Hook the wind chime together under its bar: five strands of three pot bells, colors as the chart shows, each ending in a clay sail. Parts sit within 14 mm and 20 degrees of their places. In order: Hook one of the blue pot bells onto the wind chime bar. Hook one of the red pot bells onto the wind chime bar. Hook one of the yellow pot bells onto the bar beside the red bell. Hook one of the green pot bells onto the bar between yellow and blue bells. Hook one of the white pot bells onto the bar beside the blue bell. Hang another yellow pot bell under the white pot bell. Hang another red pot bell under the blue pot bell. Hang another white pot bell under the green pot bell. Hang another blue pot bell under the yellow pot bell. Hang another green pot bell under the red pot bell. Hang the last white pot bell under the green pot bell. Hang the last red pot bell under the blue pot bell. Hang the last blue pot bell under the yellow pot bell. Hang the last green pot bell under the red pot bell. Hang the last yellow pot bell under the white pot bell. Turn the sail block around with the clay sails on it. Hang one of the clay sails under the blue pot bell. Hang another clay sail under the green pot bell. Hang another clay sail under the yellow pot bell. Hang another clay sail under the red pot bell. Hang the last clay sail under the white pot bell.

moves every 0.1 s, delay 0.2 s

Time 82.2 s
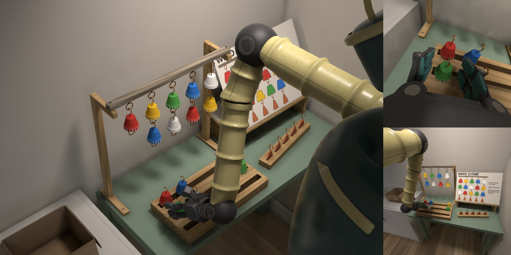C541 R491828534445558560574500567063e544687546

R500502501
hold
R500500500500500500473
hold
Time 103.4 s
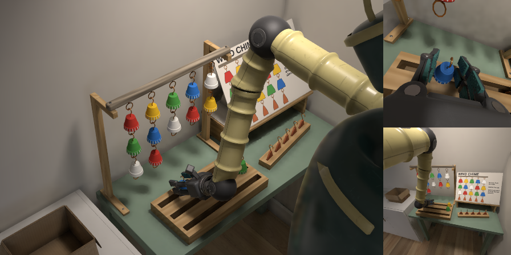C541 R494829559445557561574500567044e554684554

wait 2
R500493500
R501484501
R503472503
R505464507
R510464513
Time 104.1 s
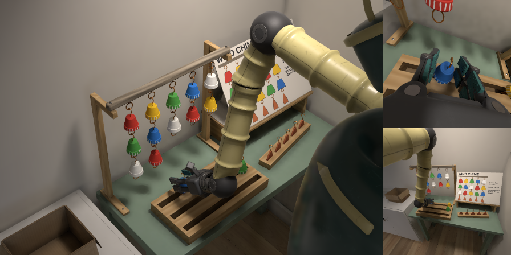C541 R495821560445557561574500567044e555678555

R515469520
R520478528e526477513
R525486533e529484516
R529491537e533488518
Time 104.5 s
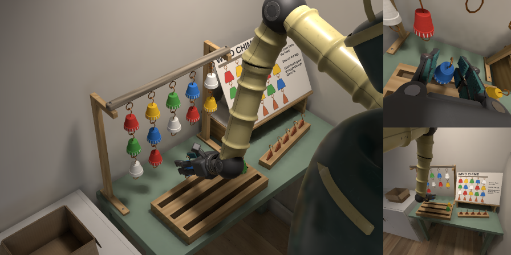C541 R501809568445557561574500567044e564664558

R531494540e534491518
R530493542500501500500e535491517
R528491542e535489515
R523487541e532486511
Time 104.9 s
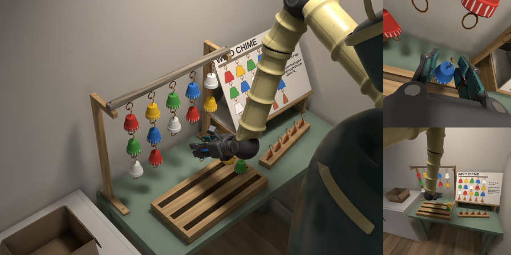C541 R516805588445557561574500567044e579659565

R517483538500500499500e528484507
R509484527
R503488516
R500494507
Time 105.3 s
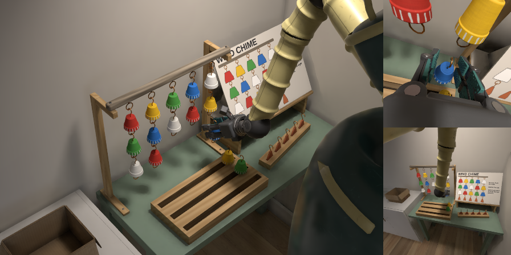C541 R522799602445558561574500567044e591653569

hold
hold
hold
R496500504
R491500509501500501500
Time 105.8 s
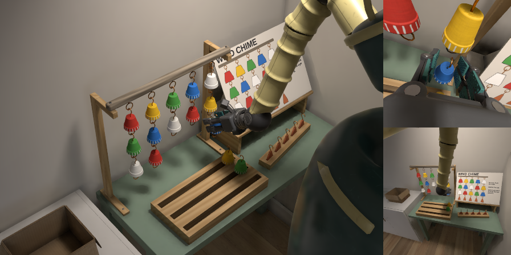C541 R522798603446558561574500567044e592652569

R490500510
R492500508500500500500
R494501506
R496502503
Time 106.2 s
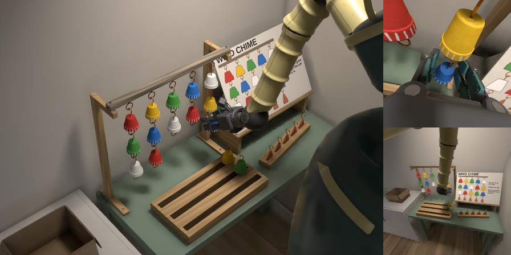C541 R519798607445557561574500567044e591653569

R498505502
R500507501
R500506500
R500504500500500500519
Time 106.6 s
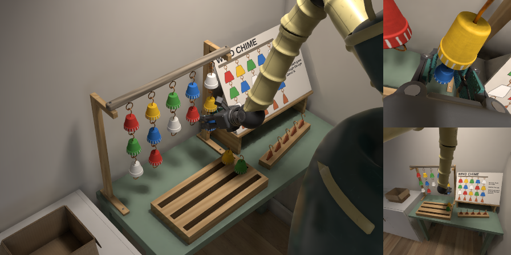C541 R517801609445557561574500567044e590655569

R500502499
hold
hold
hold
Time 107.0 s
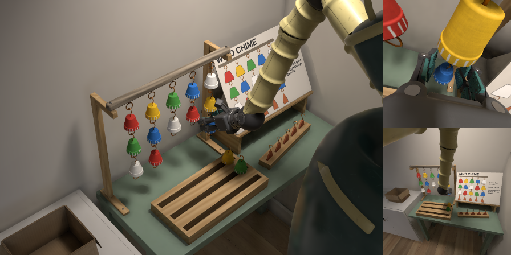C541 R517802609445557561574500567063e589656569

hold
R504500495
R511500488
R520500478
R528500470
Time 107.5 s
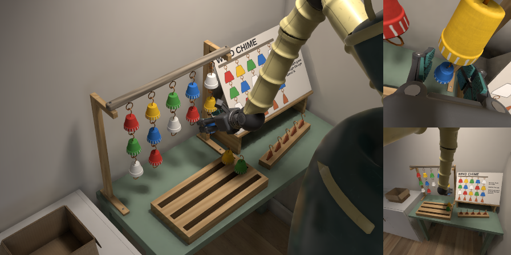C541 R519802607445557561574500567063e590656570

R533502466e514498505
R536505465e515504507
R539509467
R539512469
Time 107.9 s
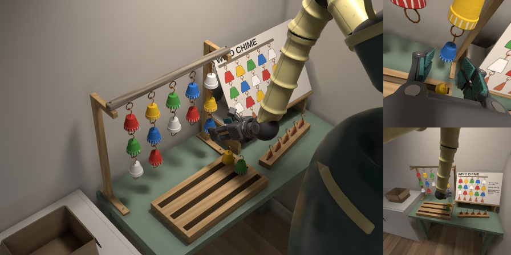C541 R532802593445557561574500567063e596655571

R538513471
R535512473
R526509480
R516506488
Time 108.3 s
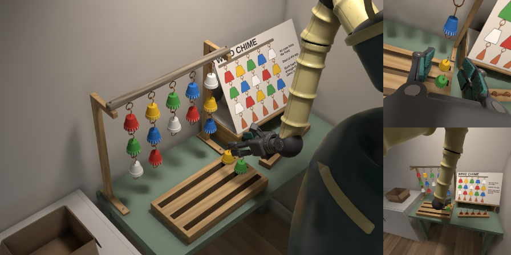C541 R550808578445557561574500567063e601661575

R507504494
hold
hold
hold
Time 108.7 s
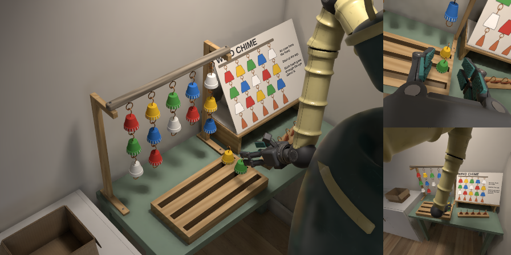C541 R555810575445557561574500567063e602664576

R497505503
R494512506
R489523511
R485531514499499500500e494528504
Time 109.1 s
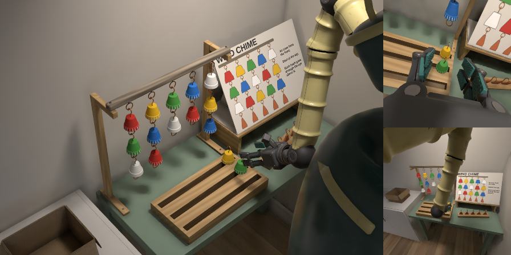C541 R553812576445557561574500567063e601666576

R485531515
R488526513
R492519508
R494512504
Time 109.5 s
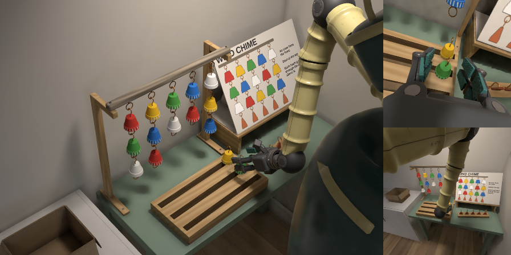C541 R547825583445558560574500567063e598678578

R496506503
R498504502
hold
hold
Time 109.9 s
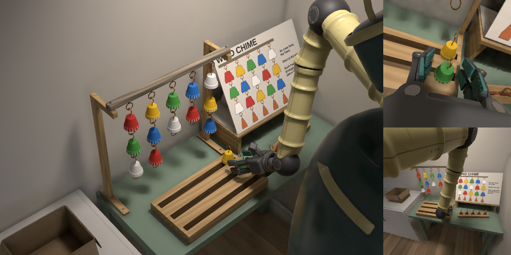C541 R545829585445558560574500567063e596681578

R500499500500500500473
hold
hold
hold
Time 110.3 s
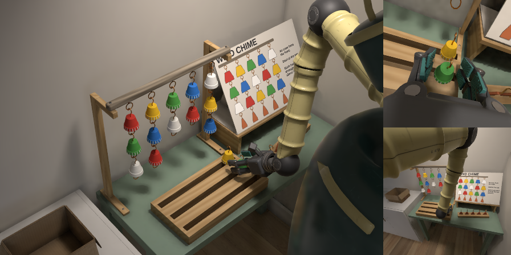C541 R545829585445558560574500567044e596681578

R500500499
hold
R500500499500500500490
hold
R500500500
hold
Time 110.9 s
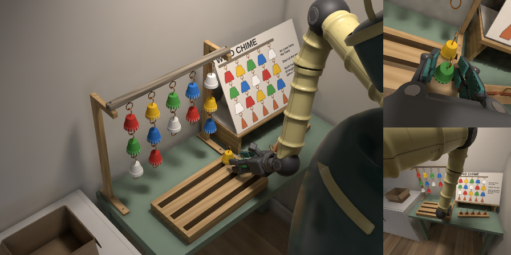C541 R545829585445558560574500567044e596681578

hold
R500493500
R499484500
R495472500
R490462500
R484460499
